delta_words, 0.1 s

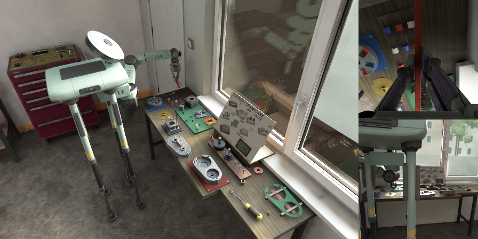R -73 1033 1955, 0 100 0, 98 0 22, 10. Base. Camera 1209, -3 60 80, 100 4 0

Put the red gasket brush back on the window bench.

R right 6 down 5 away 3 close 10 B500500500
